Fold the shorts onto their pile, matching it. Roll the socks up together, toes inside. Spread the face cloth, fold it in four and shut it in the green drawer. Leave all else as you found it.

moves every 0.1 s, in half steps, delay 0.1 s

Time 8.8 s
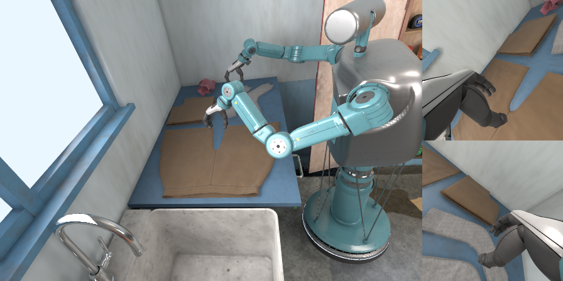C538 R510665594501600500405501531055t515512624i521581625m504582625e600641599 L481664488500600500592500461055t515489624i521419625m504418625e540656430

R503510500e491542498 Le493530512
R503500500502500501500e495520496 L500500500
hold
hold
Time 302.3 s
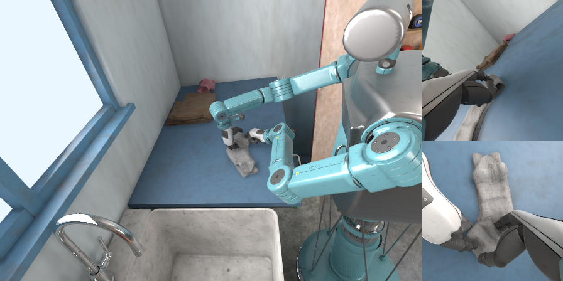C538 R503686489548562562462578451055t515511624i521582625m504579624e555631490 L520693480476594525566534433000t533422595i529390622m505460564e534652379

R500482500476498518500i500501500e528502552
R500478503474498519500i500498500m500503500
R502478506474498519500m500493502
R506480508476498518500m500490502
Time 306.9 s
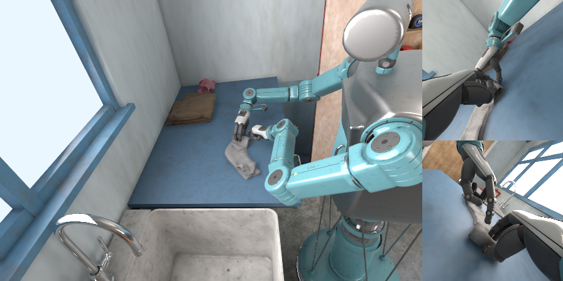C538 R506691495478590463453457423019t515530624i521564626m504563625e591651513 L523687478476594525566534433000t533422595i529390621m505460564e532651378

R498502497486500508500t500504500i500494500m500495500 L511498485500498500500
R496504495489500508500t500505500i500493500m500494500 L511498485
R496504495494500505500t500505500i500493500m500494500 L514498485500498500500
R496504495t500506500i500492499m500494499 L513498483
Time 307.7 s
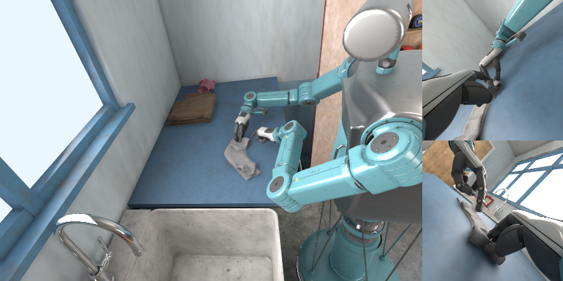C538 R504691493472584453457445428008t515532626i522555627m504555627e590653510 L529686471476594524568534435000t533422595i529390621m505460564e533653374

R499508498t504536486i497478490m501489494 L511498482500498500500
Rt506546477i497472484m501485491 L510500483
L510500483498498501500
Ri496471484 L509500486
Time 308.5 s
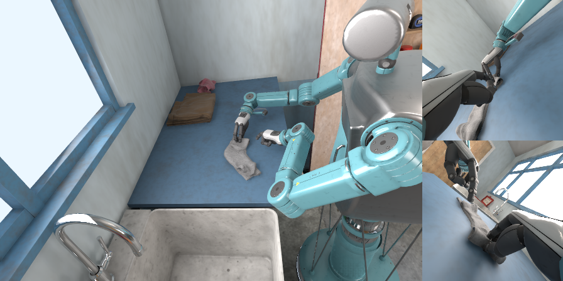C538 R504691492472584453457445428005t515534625i522553626m504556627e590653510 L533686465475594523569534436000t533422595i529390621m505460564e532655370

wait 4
R500498500506498495500
R502490503514498492500
R504484505517500490500
R504482505517502490500
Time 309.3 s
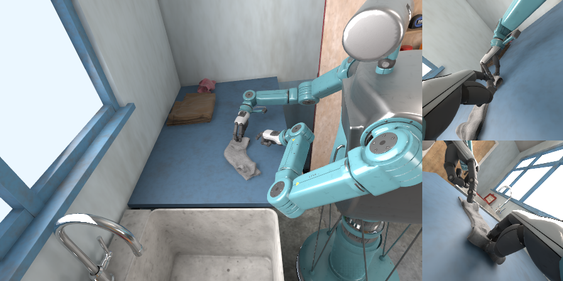C538 R505690493476588458455452425005t515534625i522553626m504555626e590653511 L532686465475594523569534436000t533422595i529390621m505460564e532655370

R504482505519500489500
R504482505521500487500
R502480506522500486500e498474521
R503480508522500486500
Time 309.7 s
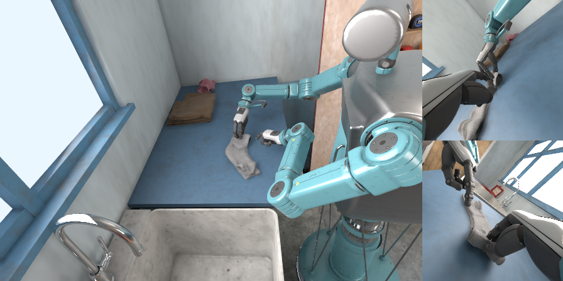C538 R506687494484595472451468419005t515534625i522553626m504555626e591649515 L533686465475594523569534436000t533422595i529390621m505460564e532655370

R503482508523498488500
R505484506525498487500
R506484508524500485500
R504482509524500485500
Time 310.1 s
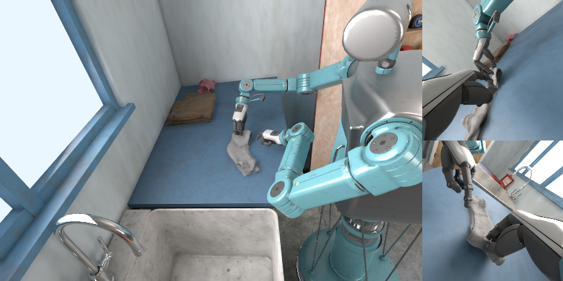C538 R507683497494599490450488415005t515533625i522552626m504554625e590644518 L533686465475594523569534436000t533422595i529390621m505460564e532655370

R504484509525498484500
R505486506527498486500
R504486505527498486500
R502488503525498484500
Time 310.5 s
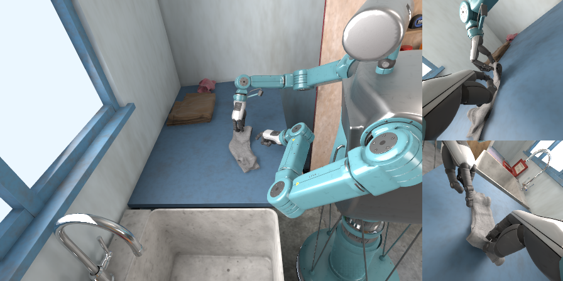C538 R508680499505600509450510414005t515533625i522552626m504554625e586639519 L533686465475594523569534436000t533422595i529390621m505460564e532655370

R500490500525498484500
R499492498527498486500
R500492497527498486500
R500494497527498486500
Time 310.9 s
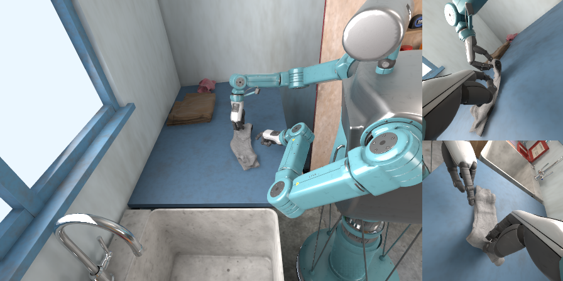C538 R509677500515595528453532417005t515533626i521551626m504553625e580635518 L533686465475594523569534436000t533422595i529390621m505460564e532655370

R500494497525498487500
R499494498523498488500
R498496497523498488500
R499496496522500489500
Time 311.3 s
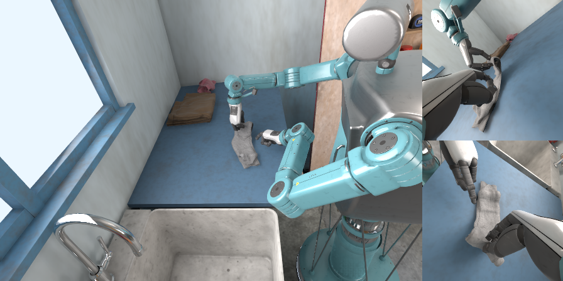C538 R509676500524586544458550424005t515532626i521551626m504553624e574632515 L533686465475594523569534436000t533422595i529390621m505460564e532655370

R500498497521500487500
R499498498519498489500
R499498498517498490500
R500500497516498491500
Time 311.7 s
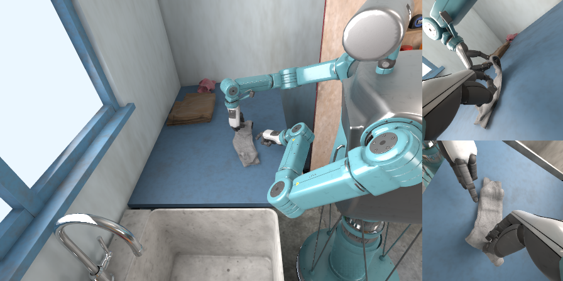C538 R509675500530577557464564433004t515532626i521551626m504552624e568630511 L533686465475594523569534436000t533422595i529390621m505460564e532655370

R500500497511498495500
R499500498
hold
hold
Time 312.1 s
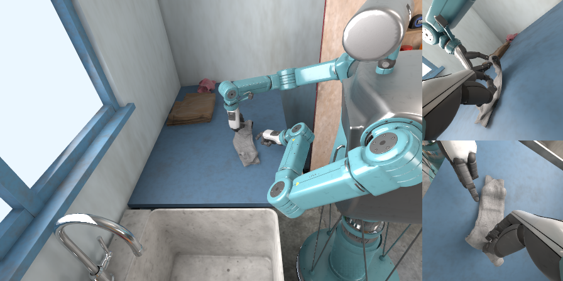C538 R509675500532572562467570436004t515532626i521551626m504552624e566629508 L533686465475594523569534436000t533422595i529390621m505460564e532655370

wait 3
R497500490503496498500 L503502500500494500500
R493500480506490498500 L507502500500490500500
R493500473508486497500 L510500500500486500500
R494500472509484496500 L510500500500484500500
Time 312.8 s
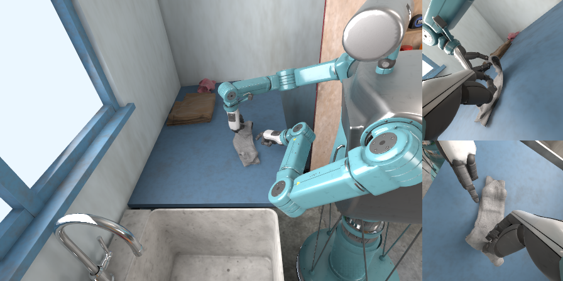C538 R509675498531570564469571437004t515532626i521551626m504552624e564629507 L533686465474594522572534439000t533422595i529390621m505460564e534656371

R493502470509484496500 L510500500500482500500
R495502469509482496500 L511502502500482500500
R498504470510480497500 L511500502500482500500
R498506470510480497500 L513500501500484500500
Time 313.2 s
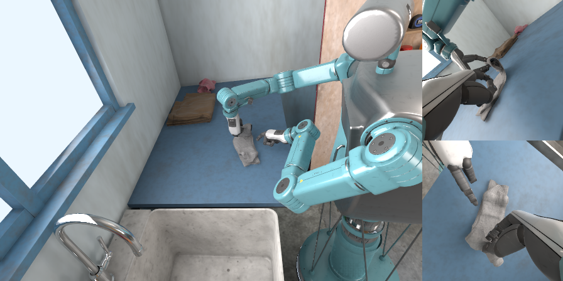C538 R507675492524565572479576438004t515532626i521551626m504552624e561629502 L535687465472594519579534449000t533422595i529390621m505460564e538658376

R500510470510480497500m501488494 L512500499501484502500
R500512473510480497500 L510502500501484502500
R501514477509482499500 L508502501500486500500e515498521
R501514482507486500500 L507500500500488500500
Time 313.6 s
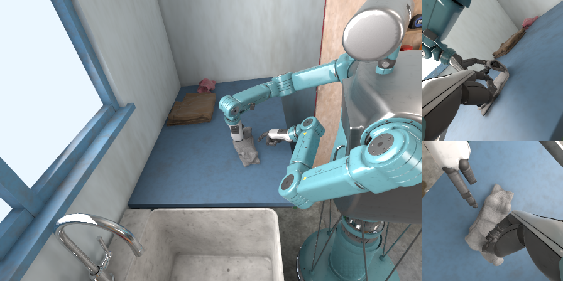C538 R507677486514559580490581442004t516532626i521551626m509551624e559630499 L538687464469594515584534459000t533422595i529390621m505460564e543659380

R502508489504492499500 L504500499500492500500
R501504494502496499500
R500500500
hold
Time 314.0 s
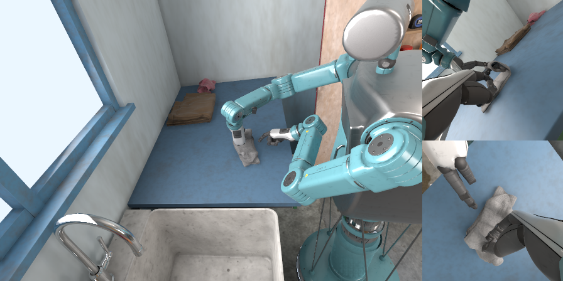C538 R507678484508556582494583444004t516532626i521551626m509551624e559631497 L539687464468594513587534464000t533422595i529390621m505460564e545659382

hold
hold
R500506497500498500500
R501512494502494499500
R502516493503490500500
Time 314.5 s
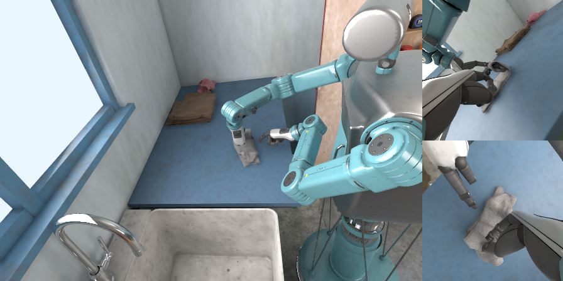C538 R507679484508556582494583444004t516532626i521551626m508551624e559631497 L539687464468594513587534464000t533422595i529390621m505460564e545659382

R502518493503490500500
R504520495502490499500
R502520496502492499500
R502520499500492500500
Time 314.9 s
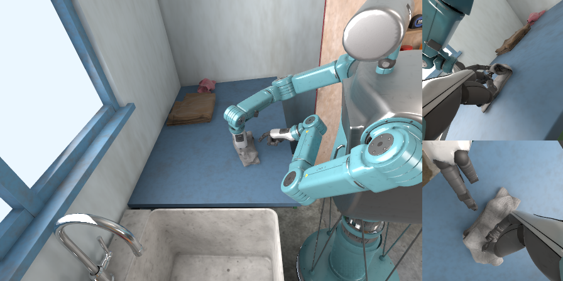C538 R507683482502555584499584445004t517532626i521551626m508551624e559633497 L539687464468594513587534464000t533422595i529390621m505460564e545659382

R503520500500492500500
R503518500
R500514500500496500500
R500508500
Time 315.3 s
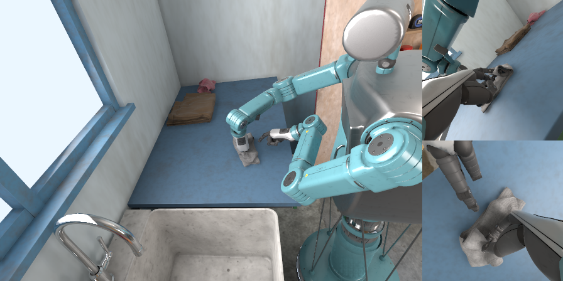C538 R507687482498555584501584445004t517532626i521551626m508551624e560635497 L539687464468594513587534464000t533422595i529390621m505460564e545659382

hold
hold
hold
R501500504
R500500510503500500500
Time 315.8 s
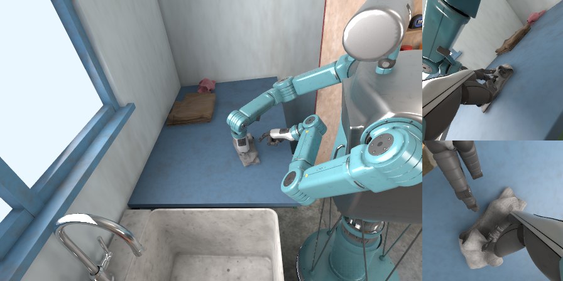C538 R507688482497555583502584445004t517532626i521551626m508551624e561635497 L539687464468594513587534464000t533422595i529390621m505460564e545659382

R499500513
R499500513
R499500513503500500500
R499502513
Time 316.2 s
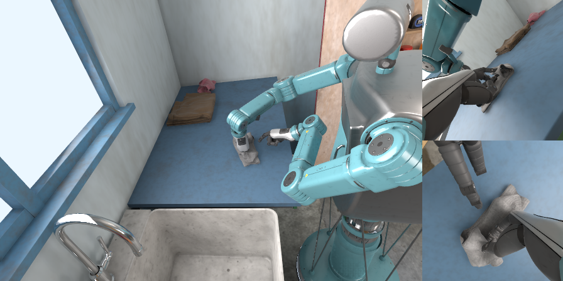C538 R507688485497554584502584446004t517532626i521551626m508551624e561635498 L539687464468594513587534464000t533422595i529390621m505460564e545659382

R499504513504500499500
R501506512504500499500
R501506512504498499500
R501506509504498499500
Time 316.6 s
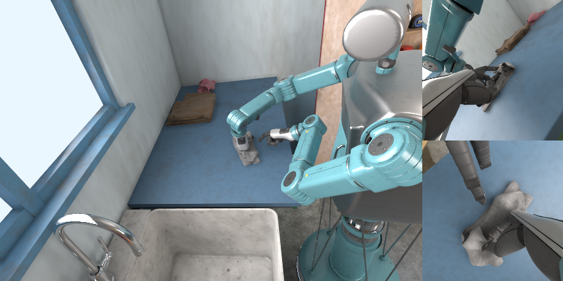C538 R507688487497552585502585448004t517532626i521551626m508551624e562635499 L539687464468594513587534464000t533422595i529390621m505460564e545659382

R502504506503500500500
hold
hold
hold
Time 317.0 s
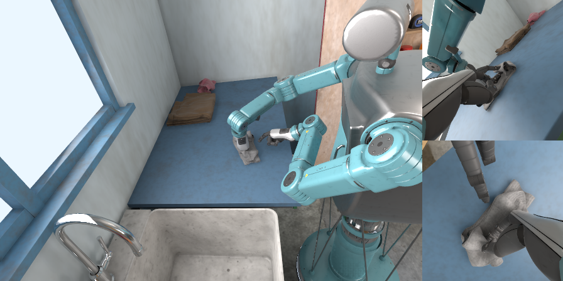C538 R507689489497550586502586450004t517532626i521551626m508551624e562635499 L539687464468594513587534464000t533422595i529390621m505460564e545659382

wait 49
R499500498497500500500t504543479i497476487m497490495
R499498498496500501500t501525490i499495497m497500499e499492506
R500498500494500499500t499496498i501517501m497519502
R502496499494500499500t498481499i500525500m498527501
R500496497493500500500t498476499i499527498m497525500
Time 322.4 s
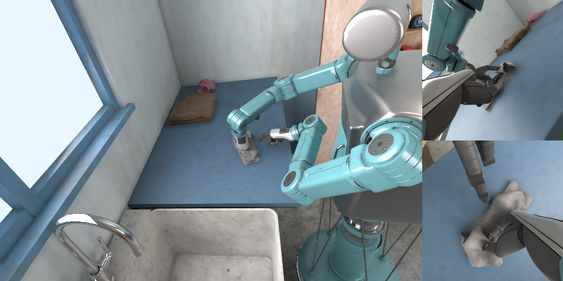C538 R507689488497553585502585447007t516534625i522556626m506556625e562634500 L539687464468594513587534464000t533422595i529390621m505460564e545659382

R501498494492500499500i499520498m497525500
R500500493490500497500t500493499i499510499m497524500
R500500493489500498500i500507500m498523501
R500498493483500500500t501502500m498521501
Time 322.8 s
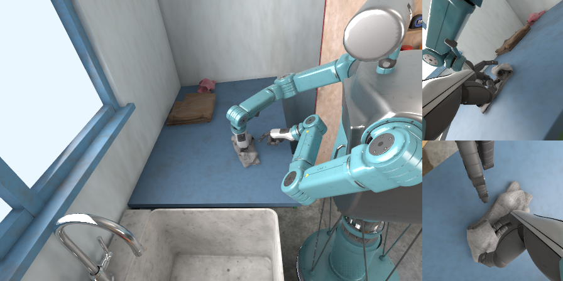C538 R507687488497558581502581442050t514511624i521579624m504573623e563634501 L539687464468594514587534464000t533422595i529390621m505460564e545659382

R500494493477500499500m499519501
R500488493476502498500i501501501m500515501
R499484496476502498500m500509501
R499480498474502499500i500498500m501502501
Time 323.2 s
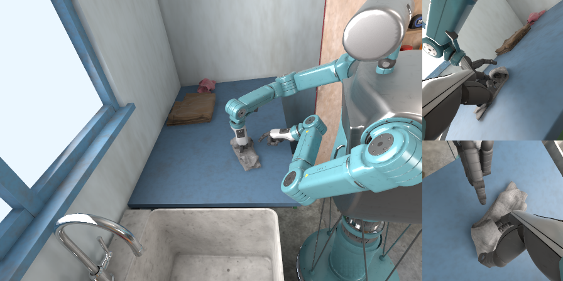C538 R507685486498570571501571430059t515513624i521584625m502591624e565633504 L539687464468594513587534464000t533422595i529390621m505460564e545659382

R500480503472502498500i500497500m501493501 L500498500
R499480508472502498500i500497500m501488501
R498480511473502500500m501488500
R498480514473502500500
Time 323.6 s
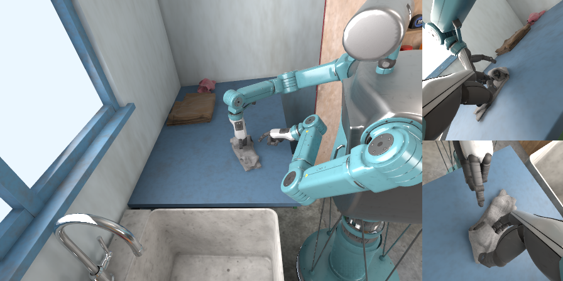C538 R507681486499583556501556417057t515513624i521582625m503589625e567632508 L539687464468594513587534464000t533422595i529390621m505460564e545659382

R498482514473502500500
R499482516474502499500
R497484517477502499500m500499500
R497484517478502501500
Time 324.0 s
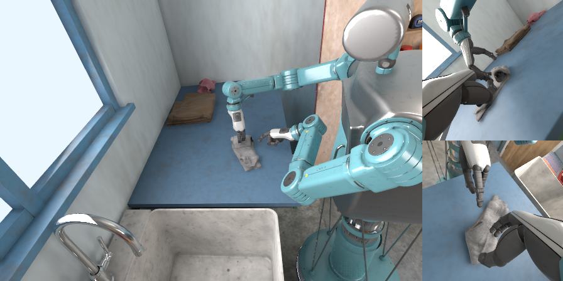C538 R507678488500593538500538407052t515513624i521581625m504581625e570632511 L539687464468594513587534464000t533422595i529390621m505460564e545659382

R499486516481502501500
R500492510490500500500
hold
R500498500500500500500
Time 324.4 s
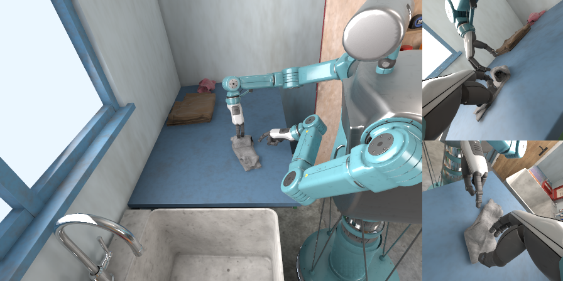C538 R506675491500597526499526403052t515514624i521581625m504580625e571631513 L539687464468594513587534464000t533422595i529390621m505460564e545659382

R500500500
Rt500502500i500498500m500498500
R504500505493504500500t500507500i500496500
R506500508487510502500t500502500i500498500
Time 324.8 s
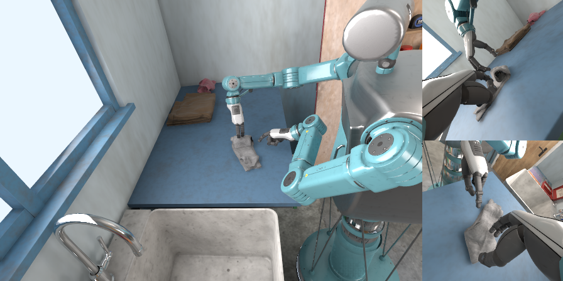C538 R506675491500597526499526403051t515514624i521580625m504580625e571631513 L539687464468594513587534464000t533422595i529390621m505460564e545659382

R508502514482512503500t500508499i500494499m500497499
R508502514481514504500t500498500i500501500m500499500
R508502514478514504500i500501500
R509504513476516505500m500501501
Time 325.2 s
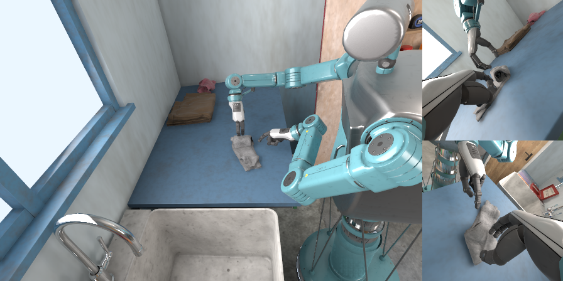C538 R508675493500599514490514401042t516520624i521576625m504577625e576633516 L539687464468594513587534464000t533422595i529390621m505460564e545659382

R509504513476516505500
R508504511476516505500
R507506512475516506500
R505510511474518504500
